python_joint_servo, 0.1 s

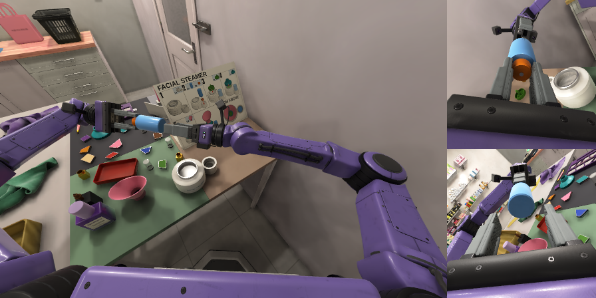R joints 83 29 96 109 -81 -5 -154, 462 165 259, 17 99 0, 78 -14 -61, 65. L joints 110 70 62 79 45 -114 70, 486 297 261, -17 -98 0, -63 11 -77, 28. Torso joints 705. Base. Camera 127 3 567, 64 2 -77, 4 -100 0
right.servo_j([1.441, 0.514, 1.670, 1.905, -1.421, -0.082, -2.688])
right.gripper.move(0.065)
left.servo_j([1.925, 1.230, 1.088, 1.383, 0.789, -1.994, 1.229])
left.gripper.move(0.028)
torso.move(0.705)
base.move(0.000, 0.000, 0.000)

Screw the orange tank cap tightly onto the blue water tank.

right.servo_j([1.442, 0.510, 1.668, 1.901, -1.421, -0.081, -2.687])
left.servo_j([1.924, 1.229, 1.088, 1.381, 0.791, -1.996, 1.227])
left.gripper.move(0.022)
